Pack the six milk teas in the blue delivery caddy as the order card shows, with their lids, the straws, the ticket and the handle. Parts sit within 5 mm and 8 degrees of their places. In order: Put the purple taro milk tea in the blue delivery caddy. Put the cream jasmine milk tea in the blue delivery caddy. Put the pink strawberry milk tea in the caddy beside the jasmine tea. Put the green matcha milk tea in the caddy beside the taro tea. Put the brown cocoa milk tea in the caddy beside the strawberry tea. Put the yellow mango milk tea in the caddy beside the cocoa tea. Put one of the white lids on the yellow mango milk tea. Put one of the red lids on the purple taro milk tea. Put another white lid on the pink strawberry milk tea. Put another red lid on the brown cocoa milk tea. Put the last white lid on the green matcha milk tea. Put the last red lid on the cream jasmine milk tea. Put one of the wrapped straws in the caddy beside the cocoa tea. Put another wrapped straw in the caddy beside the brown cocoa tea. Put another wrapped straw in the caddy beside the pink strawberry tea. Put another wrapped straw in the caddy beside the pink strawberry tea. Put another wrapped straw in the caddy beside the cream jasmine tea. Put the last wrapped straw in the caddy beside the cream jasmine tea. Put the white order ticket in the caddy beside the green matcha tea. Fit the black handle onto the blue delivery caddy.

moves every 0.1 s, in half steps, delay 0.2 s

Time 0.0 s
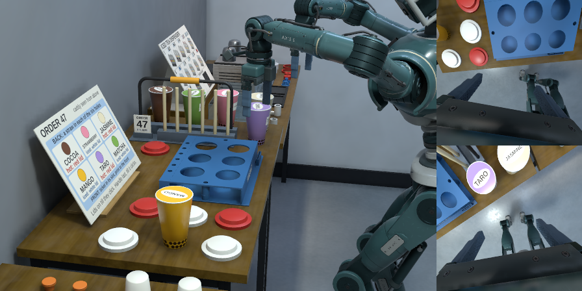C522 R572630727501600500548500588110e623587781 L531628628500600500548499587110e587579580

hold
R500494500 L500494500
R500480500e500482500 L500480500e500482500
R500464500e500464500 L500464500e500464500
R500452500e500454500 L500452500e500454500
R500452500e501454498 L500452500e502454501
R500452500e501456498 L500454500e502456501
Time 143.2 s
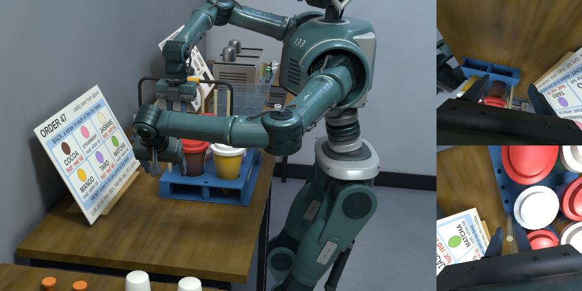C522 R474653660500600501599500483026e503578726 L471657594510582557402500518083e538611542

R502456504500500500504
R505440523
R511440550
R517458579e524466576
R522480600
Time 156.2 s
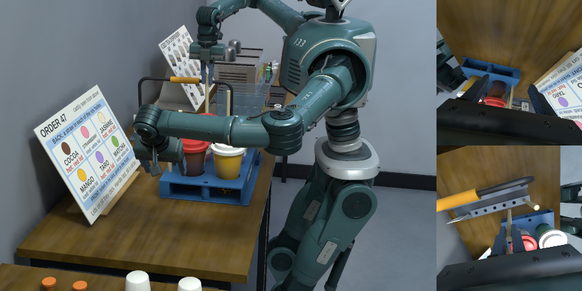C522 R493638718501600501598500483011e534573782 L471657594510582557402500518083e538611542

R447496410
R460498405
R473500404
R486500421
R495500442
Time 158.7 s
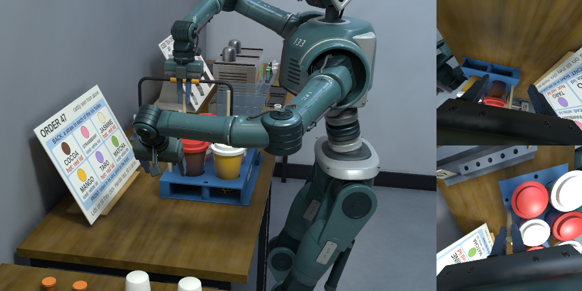C522 R478643682500600500598500483011e510570748 L471657594510582557402500518083e538611542

R498548499501500498500
R498544499501500498515
R500528500
hold
hold
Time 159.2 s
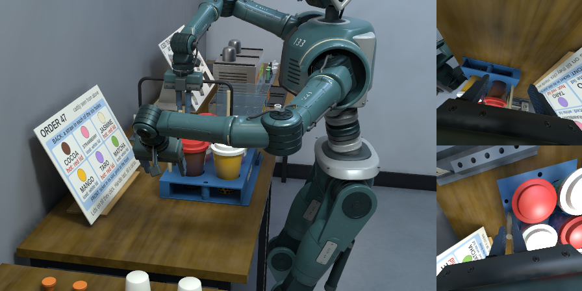C522 R478652682501600501598499483019e508574746 L471657594510582557402500518083e538611542

R500496500
R500478500
R503458502500500500504
R513442517
R527438534
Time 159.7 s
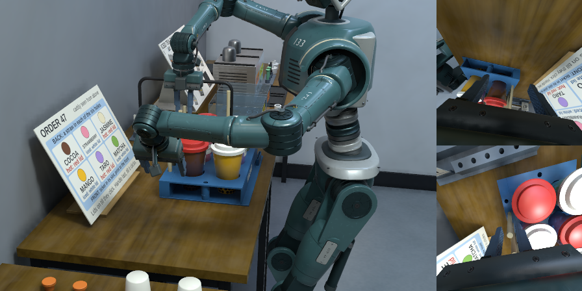C522 R478650682501600501598499483026e508574746 L471657594510582557402500518083e538611542

R545454557
R561478576e552482582
R570490585e560490588
R570492585500500500500e566500589
R568492583e571508586
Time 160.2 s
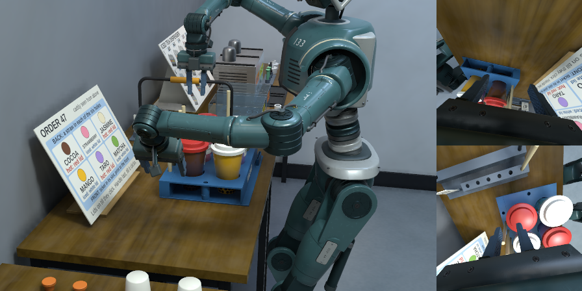C522 R489639695501600501598499483030e517568760 L471657594510581557402500518083e538611542

R568494583e578516583
R568494583e583526579
R566498579e585536573
R546516555e558534549
R523532529e527526524
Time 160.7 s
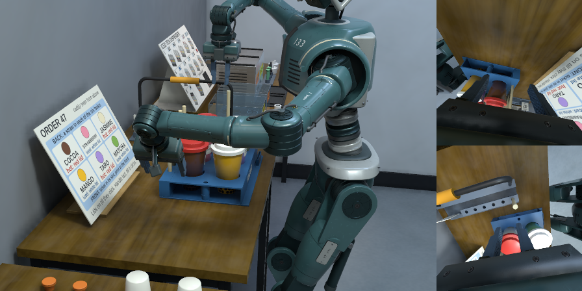C522 R506637715500600500598500483030e537571783 L471657594510581557402500518083e538611542

R506524509
R502510501
hold
hold
hold
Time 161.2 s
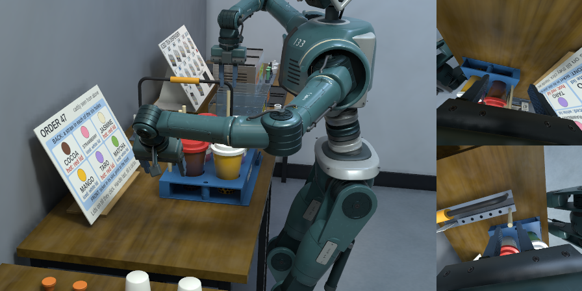C522 R512641722501600500598499483030e545576789 L471657594510582557402500518083e538611542

R502512501
R503524502
R503534502
R500540500498500499497
R500538500
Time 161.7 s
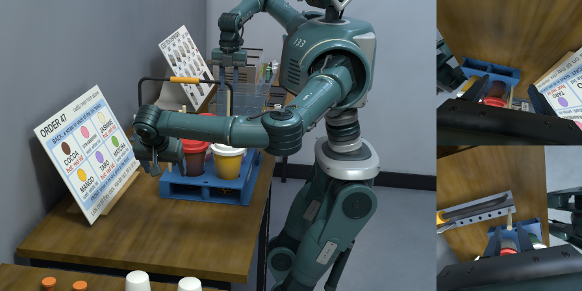C522 R513643723501600500599499483030e544577789 L471657594510582557402500518083e538611542

R500530500
R500518500499500502497
hold
R501500498500500500497
hold
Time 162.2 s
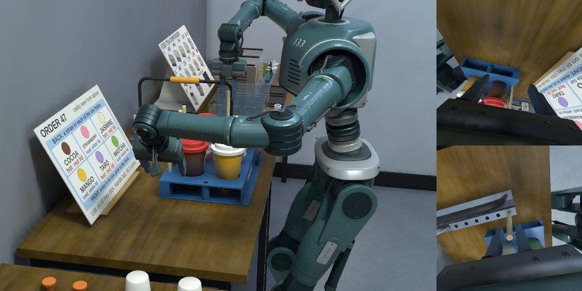C522 R513652723501600499599499483024e543581790 L471657594510582557402500518083e538611542

R500498500500500500497
hold
R500500500500500500497
hold
R500500500500500500497
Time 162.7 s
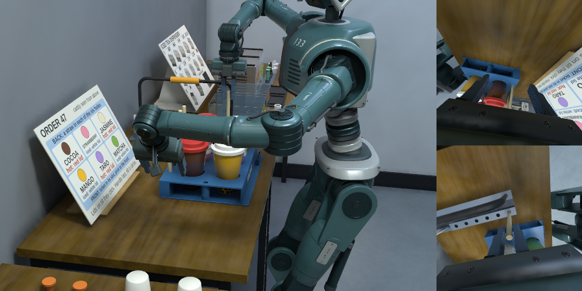C522 R513652723501600499598499483018e543581790 L471657594510582557402500518083e538611542

hold
R500500500500500500497
hold
hold
R500498500
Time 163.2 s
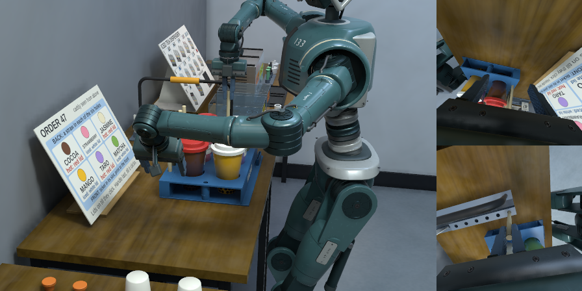C522 R513652723501600499598499483011e543581790 L471657594510582557402500518083e538611542

R500482500
R500464500
R500450500e513478502
R495444497
R472452480
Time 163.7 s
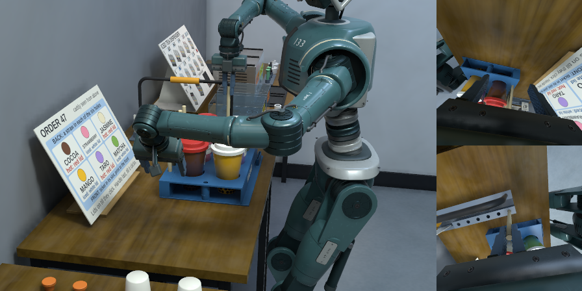C522 R513647723501600499599499483011e544580790 L471657594510582557402500518083e538611542

R449466461
R432482447
R427494440
R424500438e431476431
R422500437
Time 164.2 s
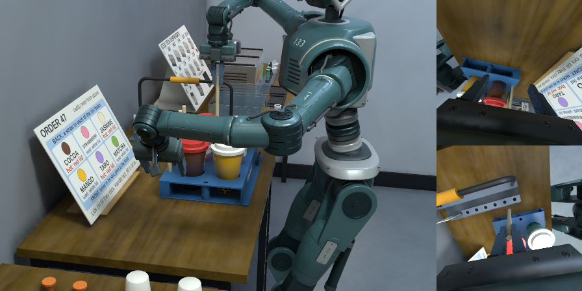C522 R502637714502600500598498483011e536572782 L471657594510582557402500518083e538611542

R423498440
R428498443
R444500455
R462500470
R479498485
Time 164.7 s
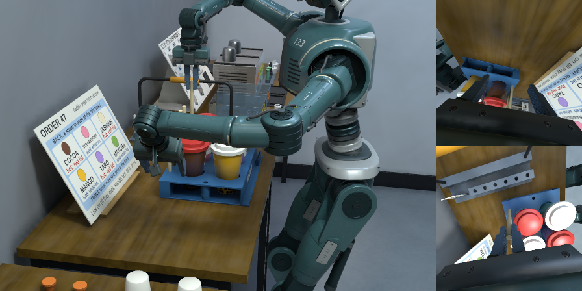C522 R482637698502600500598499483011e519568764 L471657594510582557402500518083e538611542

hold
hold
hold
hold
R507502490
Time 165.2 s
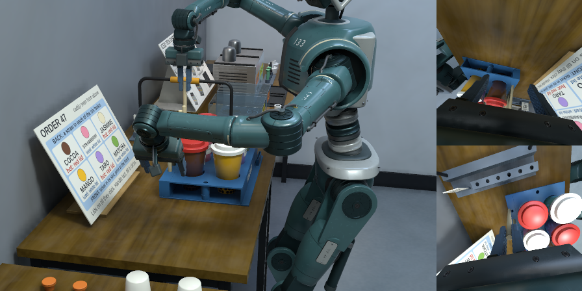C522 R478637695501600500598499483011e516569759 L471657594510582557402500518083e538611542

R514506481
R512508484
R505510494
R500514500
R500516503
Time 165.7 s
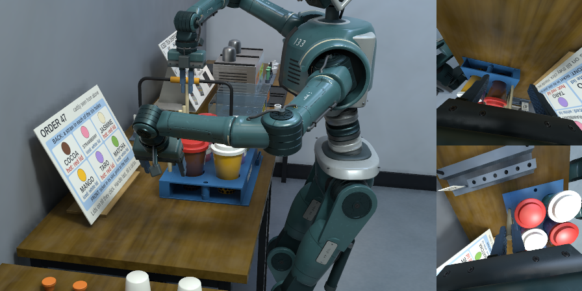C522 R480638692501600500598499483011e515568757 L471657594510582557402500518083e538611542

R500518500
R500516500
R500510500
R500504500
hold
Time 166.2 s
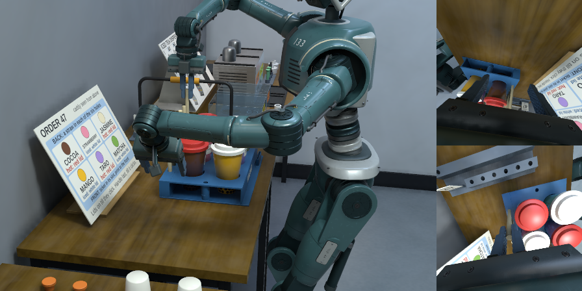C522 R480642693501600500598499483011e514570757 L471657594510582557402500518083e538611542

hold
R500520500e498500496
R500538500
R500548500
R498544499500498500515
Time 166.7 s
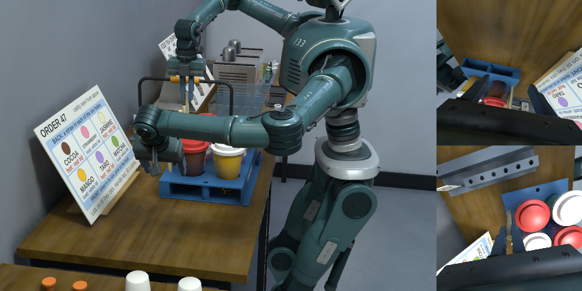C522 R480644693501600500598499482011e514571757 L471657594510582557402500518083e538611542

R500528500
R500510500500500500500
hold
R500496500
R500480500
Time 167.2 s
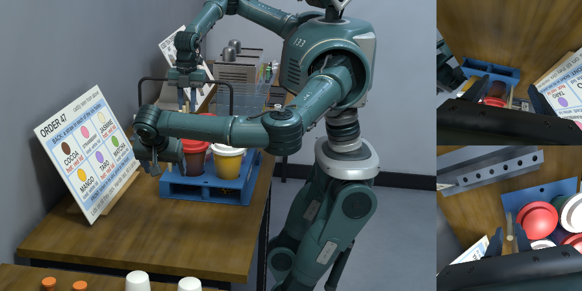C522 R480653693501600500599499483026e512574756 L471657594510582557402500518083e538611542

R496460502500500500540
R485450514503500500540
R469452529508500499540
R446480548514498498537
R431510561517498497500
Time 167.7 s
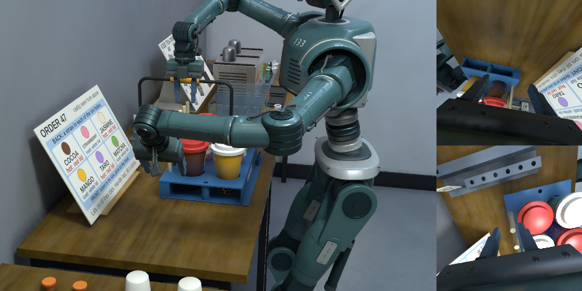C522 R478644695501600501599499483043e513572757 L471657594510582557402500518083e538611542

R424528568518498496500
R424528568518498498500
R425528570518498498500
R424528568518498498500
R425530567518498498500
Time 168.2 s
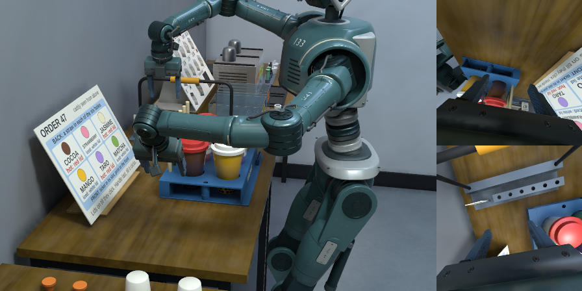C522 R459647711504599517599499485076e510575753 L471657594510582557402500518083e538611542

R427536564518498498500
R438554556516498499500
R454568541511500498500
R474566523507500500500
R489552509
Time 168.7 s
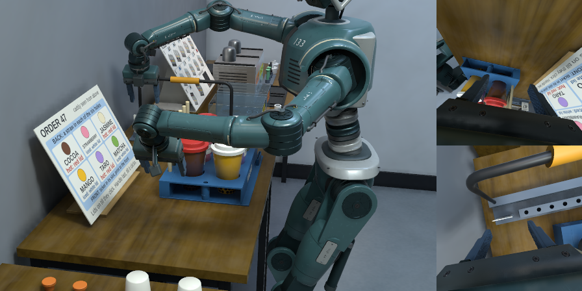C522 R441658728506595531599498486076e504585743 L471657594510582557402500518083e538611542

R497528500
R500510500
hold
R500500500
hold
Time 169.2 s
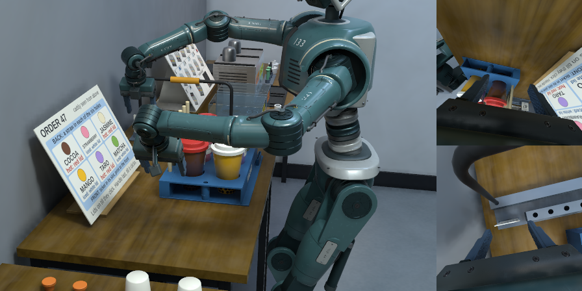C522 R438667730506594533599499486076e502593739 L471657594510582557402500518083e538611542

hold
R498512506503500500500
R497524510504500501500
R497534515504500501500
R497536515504500501497
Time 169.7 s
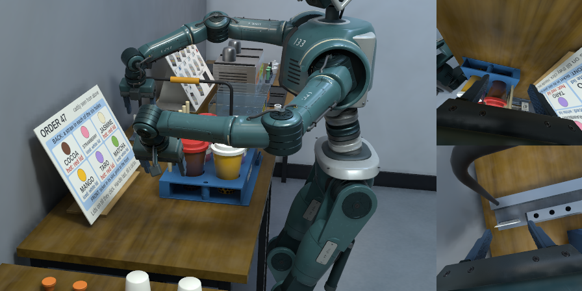C522 R438669731506594535599499486076e502594739 L471657594510582557402500518083e538611542

R499534514503500500496
R502528511
R501516506500500500497
hold
R500500500500500500497
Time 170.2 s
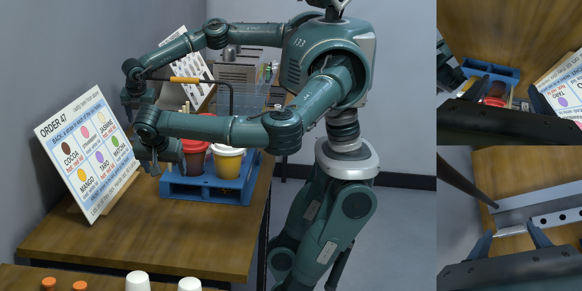C522 R438677734506593537599500486069e501599738 L471657594510582557402500518083e538611542

hold
R500500500500500500497
hold
R500498500500500500497
hold
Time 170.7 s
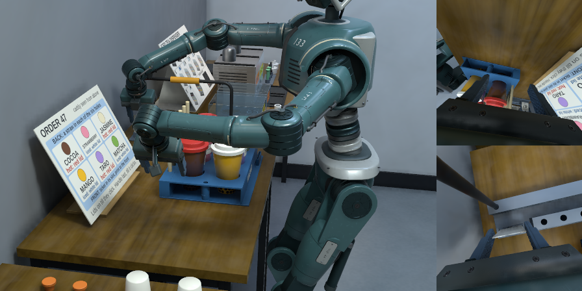C522 R438678734506593537599500486063e501600738 L471657594510582557402500518083e538611542

R500500500500500500497
hold
hold
R500496500500500500496
R500480500500500500508e500480503 Le500500500
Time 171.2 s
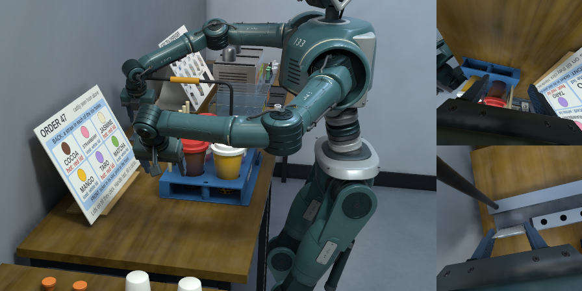C522 R438677734506593537599500486060e501600738 L471657594510582557402500518083e538611542

R500458500
R500438500
R501424498500498500500
R506410495500496500500
R515400486500490500500
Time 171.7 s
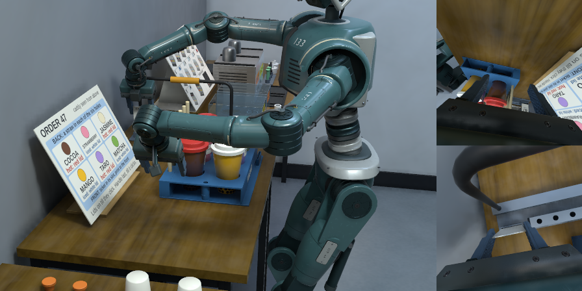C522 R438667734505593537599500486060e502594739 L471657594510582557402500518083e538611542

R529404474500482500500
R541416463500474500500
R551436456498468499500
R557454452498464499500e527448524
R559466449500464497500
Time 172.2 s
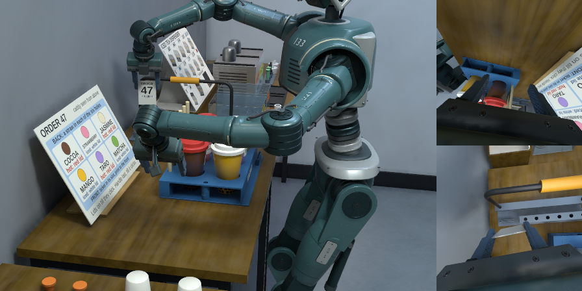C522 R445644728499593537600500503060e507577746 L471657594510582557402500518083e538611542

R560470447500464497500
R557470448498464499500
R557470448498462499500
R558470446498462499500
R558470446500464500500
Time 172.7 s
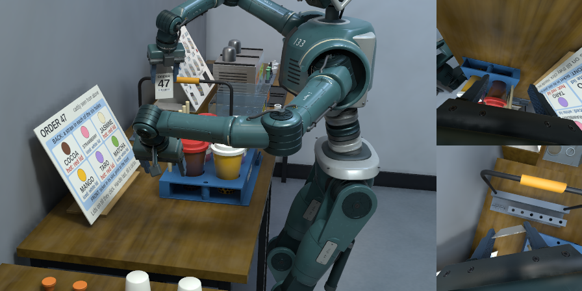C522 R459635715489593534595500532060e513566752 L471657594510582557402500518083e538611542

R560470447498464499500
R559470449500464497500e515472493
R557470448500464497500
R560470444498464499500
R558472446498464499500
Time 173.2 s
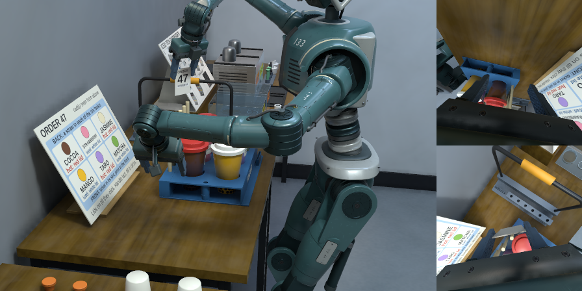C522 R477626700478594527576499565060e518559753 L471657594510582557402500518083e538611542

R561470446498464499500
R560472447500464500500
R561476446500462500500
R560492444500464497500e501484474
R557514448500466497500e497490470
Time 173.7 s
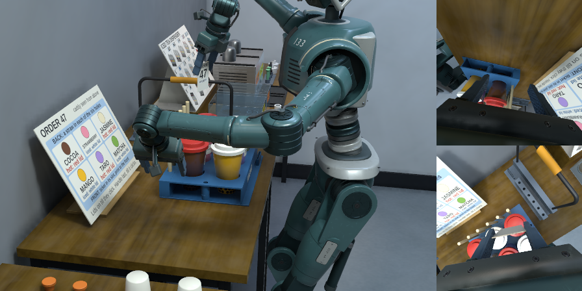C522 R493618685470594517549500587060e520553749 L471657594510582557402500518083e538611542

R545550458498472499500e483506468
R530578472498482499500
R515578486498490499500
R503558495
R500530500
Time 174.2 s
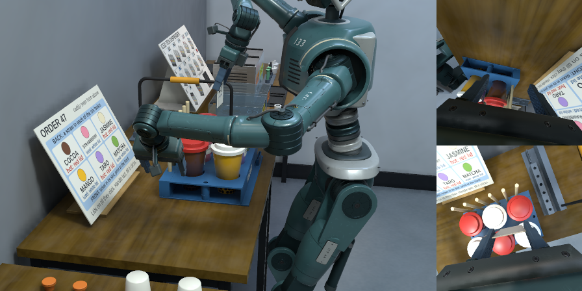C522 R505629674468594509526500596060e517553741 L471657594510582557402500518083e538611542

hold
hold
hold
B496498501
B487493505
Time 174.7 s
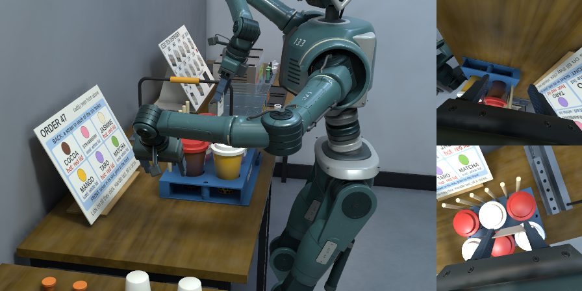C522 R505635674468594508526500597060e514556739 L471657594510582557402500518083e538611542

B473485510
B461478515
B453474517
B451472518
B453474517
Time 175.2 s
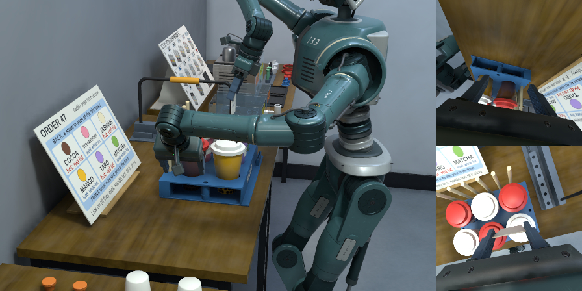C522 R517635678468594507523500597060e522556743 L486658597508581557401500515083e551611546

B460478515
B471484511
B485491506
hold
hold
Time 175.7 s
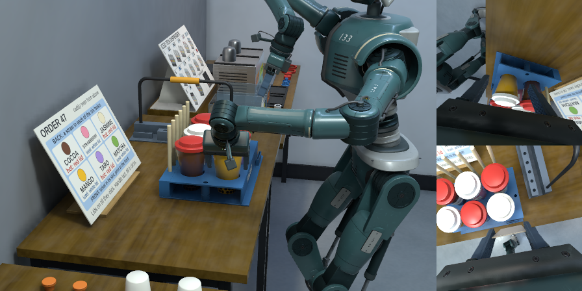C522 R538634687467594505517500599060e541556752 L511657603505582558400499509083e581611557

hold
hold
hold
hold
R498504499
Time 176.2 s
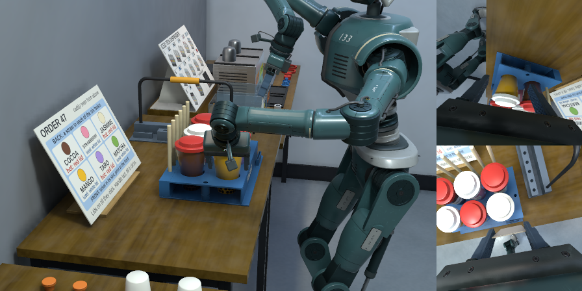C522 R538635686467594506517500599060e541556752 L511657603505582558400500509083e582611557

R501520498
R501540498
R500568497
R499590494498500499500
R499600494
